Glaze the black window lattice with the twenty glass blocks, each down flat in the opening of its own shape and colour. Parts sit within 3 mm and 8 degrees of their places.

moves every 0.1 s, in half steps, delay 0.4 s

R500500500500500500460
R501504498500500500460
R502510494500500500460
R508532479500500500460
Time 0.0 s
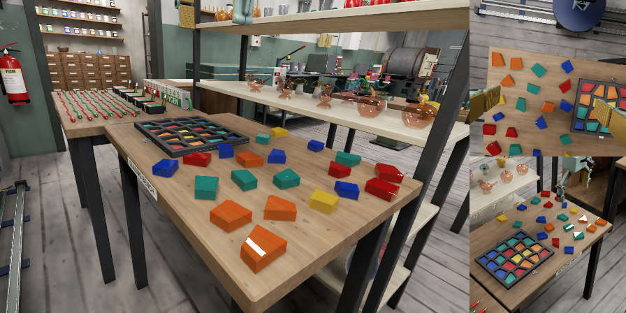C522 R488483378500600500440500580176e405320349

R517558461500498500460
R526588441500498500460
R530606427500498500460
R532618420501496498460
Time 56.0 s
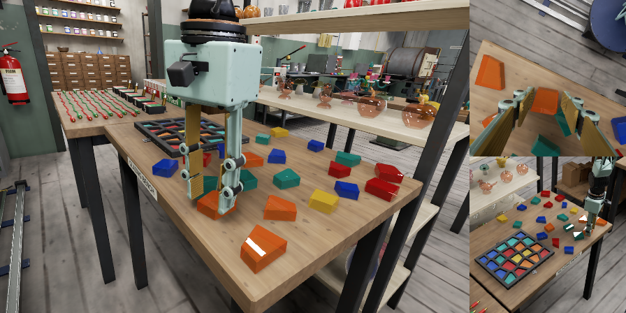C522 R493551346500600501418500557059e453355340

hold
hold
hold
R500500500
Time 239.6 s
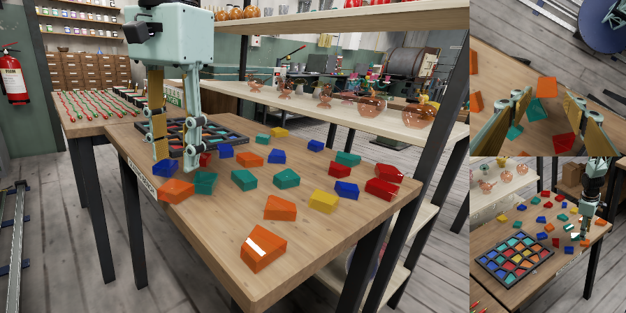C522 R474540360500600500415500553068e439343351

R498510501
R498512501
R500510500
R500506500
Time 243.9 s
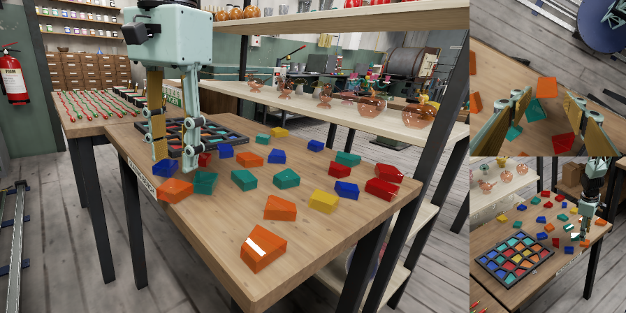C522 R474540361500600500416500554069e438343351

R498508501
R498510501
R498512501500502500500
R498510501
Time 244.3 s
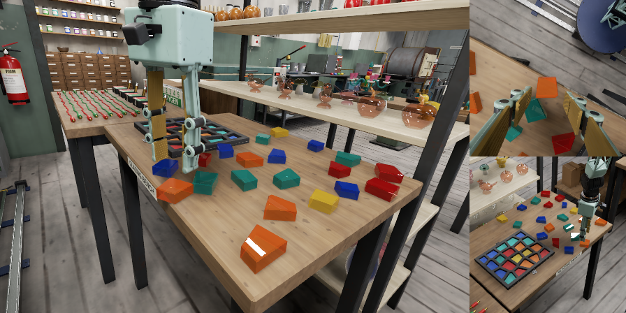C522 R474540361500600500416500554069e439343352

hold
hold
R500500500
hold
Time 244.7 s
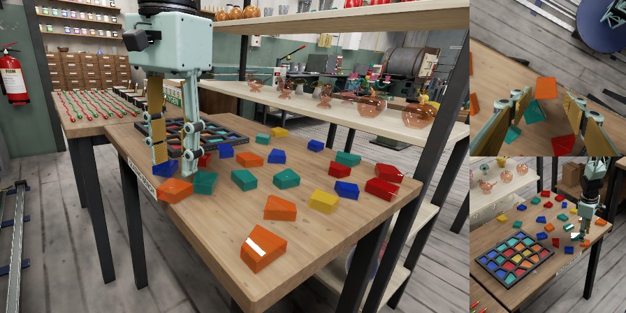C522 R473543361500600500416500555069e441345352

R500504500
R500516500
R500530500
R500534500
R500530500501498498495
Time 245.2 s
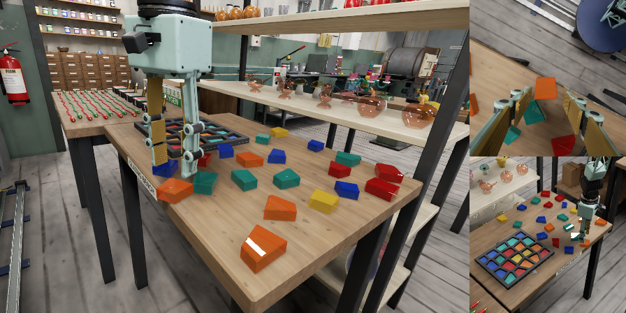C522 R473543361500600500416500555069e441345352

R500520500
R500512500500500500500
hold
hold
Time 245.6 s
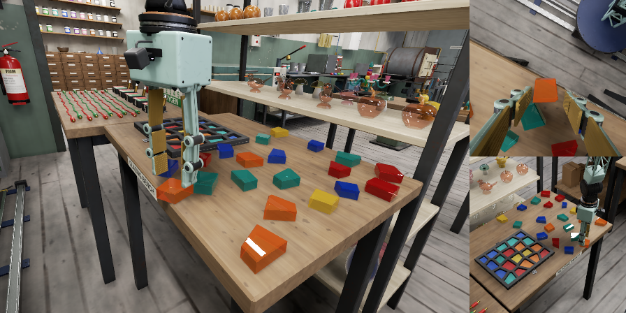C522 R473549361500600500416500554068e446350354

R500500500500500500485
hold
hold
hold
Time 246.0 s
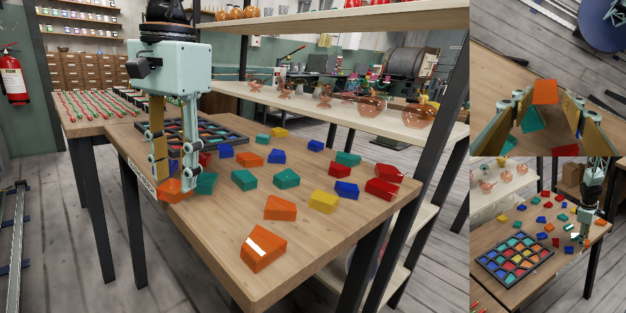C522 R473551361500600500416500554061e447352354

hold
hold
R500500500
hold
hold
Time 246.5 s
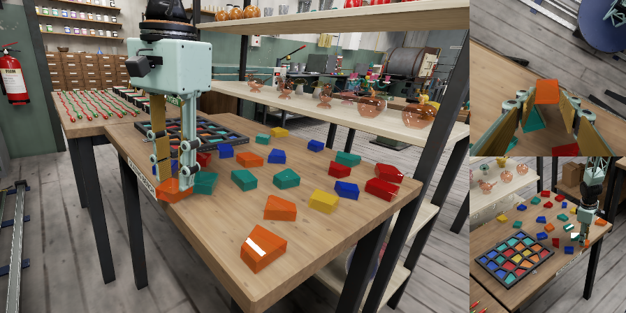C522 R473550361500600500416500554050e447351354

R500502500500500500497
R500500500
hold
R500500500500500500496
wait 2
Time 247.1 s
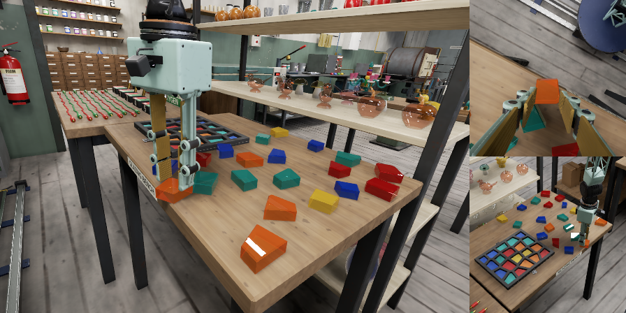C522 R473550361500600500416500554049e447351354

R500500500500500500523
hold
hold
hold
hold
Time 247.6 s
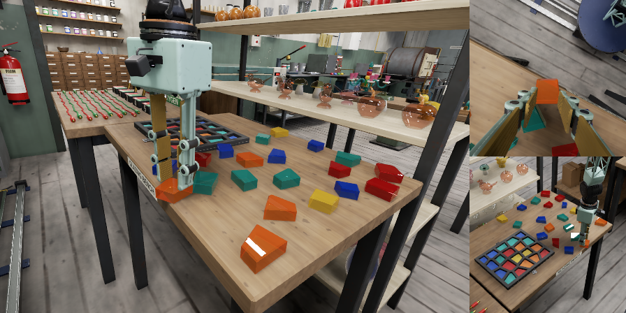C522 R473550361500600500416500554045e447351354

hold
R500492500
R498476499
R498458499
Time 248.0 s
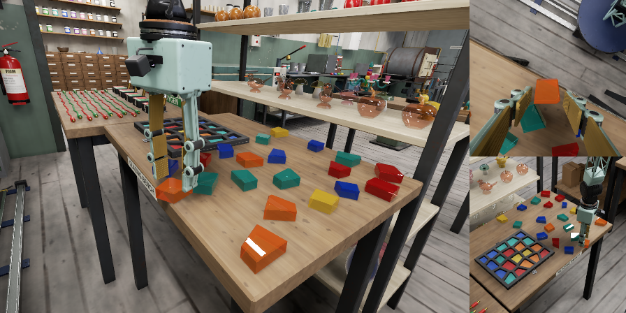C522 R473550361500600500416500554068e447351354

R500448500
R500458500
R500480500
hold
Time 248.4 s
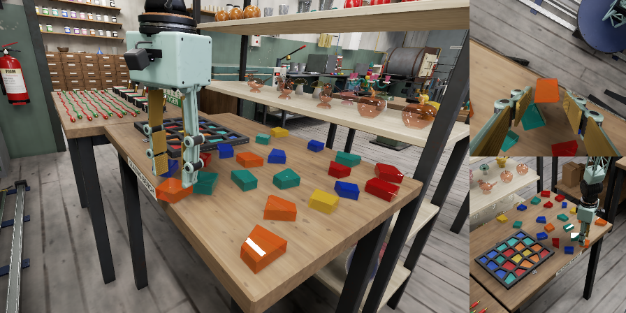C522 R473544361500600500416500554068e443347353

hold
hold
R498502499
R498504499
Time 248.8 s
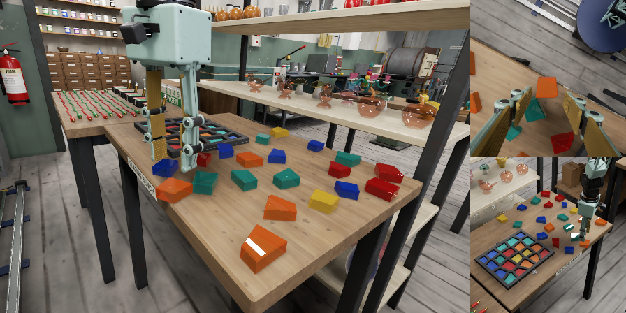C522 R473540361500600500416500554068e438343352

R496508499
R496510499
R496512499
R498510499
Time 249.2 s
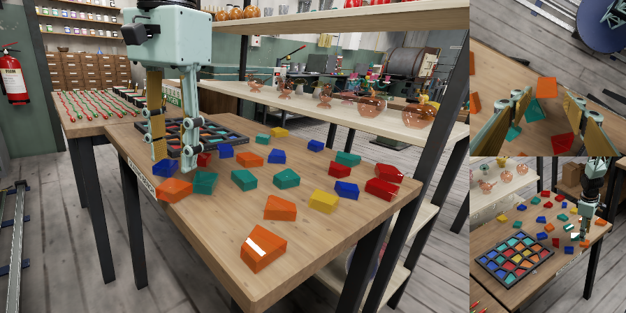C522 R473540361500600500416500554068e439343352

hold
hold
hold
R500516500
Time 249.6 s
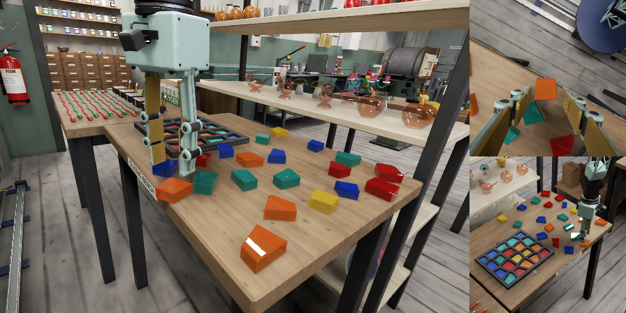C522 R472543361500600500416500554068e440345352

R500532500
R502538501
R500530500501502498495
R498520499
R500510500500500500500
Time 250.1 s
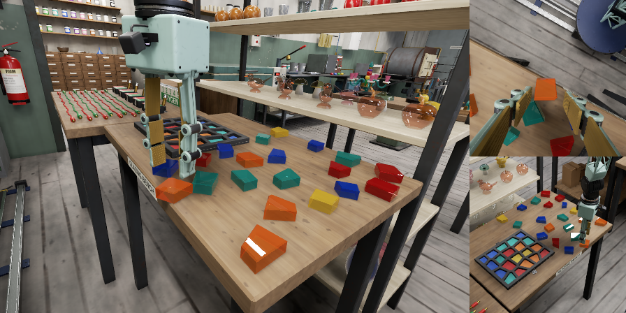C522 R472545361500600500416500554068e443347353

R500504500
hold
R500500500
R500498500500500500485
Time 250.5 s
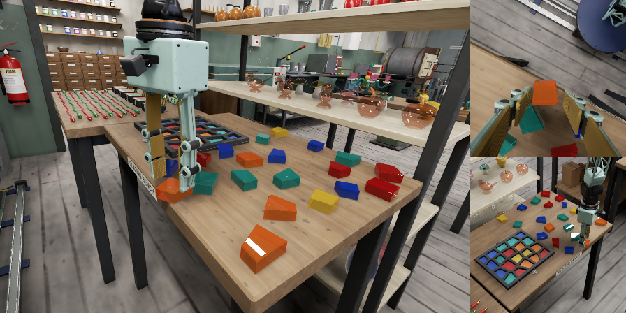C522 R472551361500600500416500555063e447351354

R500500500
hold
hold
hold
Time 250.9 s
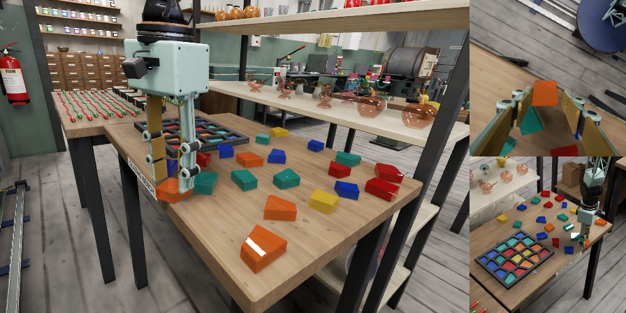C522 R472551361500600500416500555060e447351354

hold
R500500500
hold
hold
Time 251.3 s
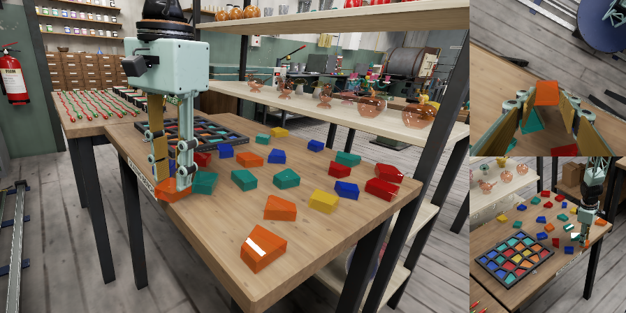C522 R472550361500600500416500555050e447351354

hold
R500502500500500500520
hold
hold
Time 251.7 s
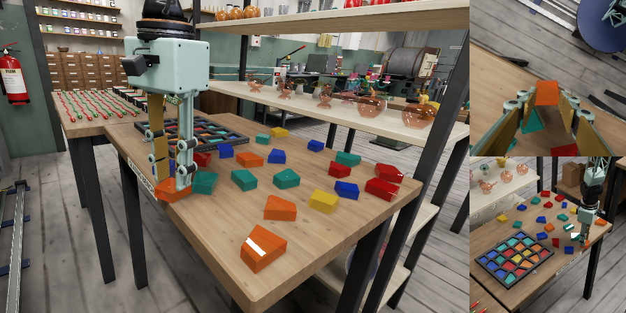C522 R472550361500600500416500555048e446351354

hold
hold
hold
R500492500
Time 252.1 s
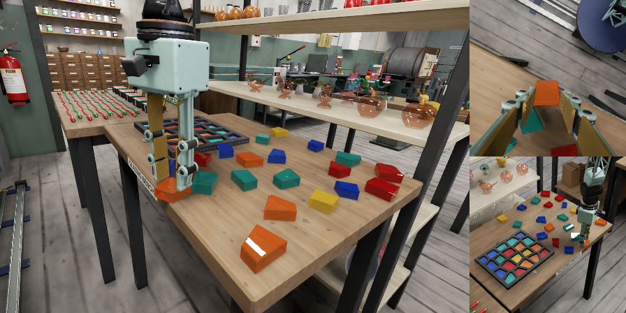C522 R472551361500600500416500555068e447351354

R500478500
R500462500
R500450500
R498452499500500500500
R500472500
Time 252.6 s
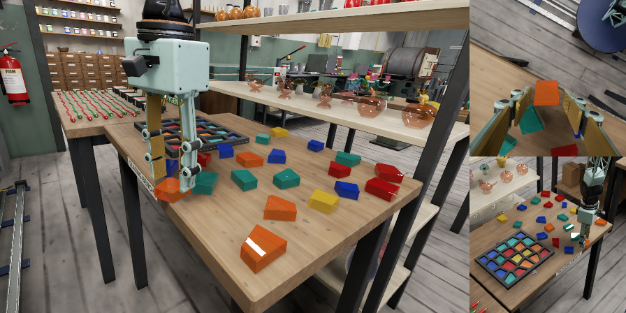C522 R472548361500600500416500555068e445349353

hold
hold
hold
R499502502
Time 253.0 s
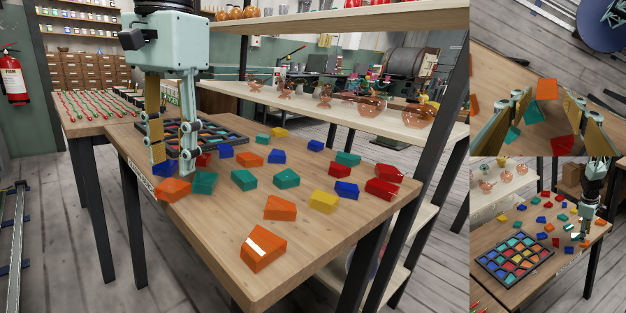C522 R472539361501600500416500555068e438342352

R499506504
R499510504
R499510504
R499510504
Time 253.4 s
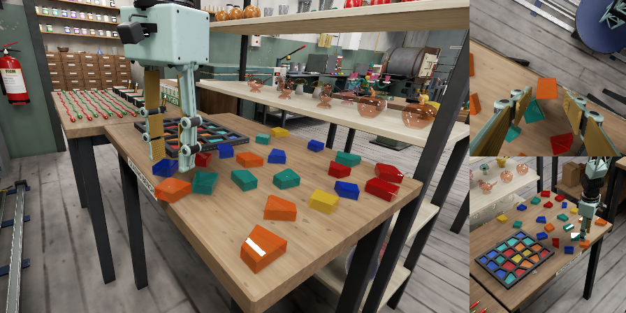C522 R472540361500600500416500555068e438343352

R499508504
R499506502
R500502500
hold
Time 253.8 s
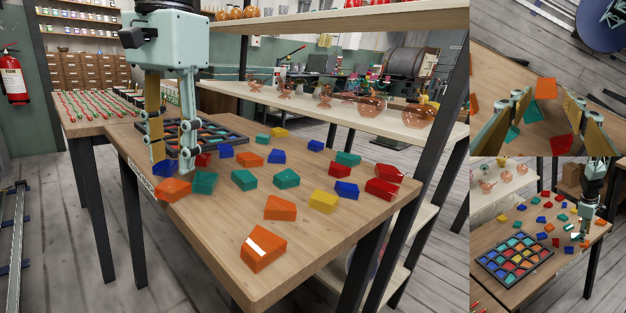C522 R472542362500600500416500555068e440344353

hold
R500516500
R500532500
R500538500
